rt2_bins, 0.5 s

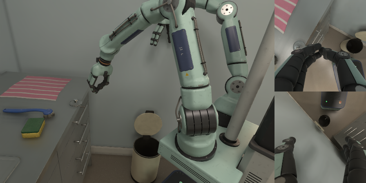R 599 -231 1206, 0 0 -100, 0 100 0, 152, tips 0 -92 177, 15 90 178, -15 90 178. L 625 285 984, 35 6 -94, -17 -98 -12, 0, tips 0 7 175, 15 -5 177, -15 -5 177. Camera -139 784 1442, 60 -66 -46, -71 -70 9

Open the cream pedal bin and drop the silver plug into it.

0 128 128 128 128 128 128 0 128 128 128 128 128 128 128 128 128 134 191 144 128 130 144 185 128 150 129 128 106 129 128 106 129
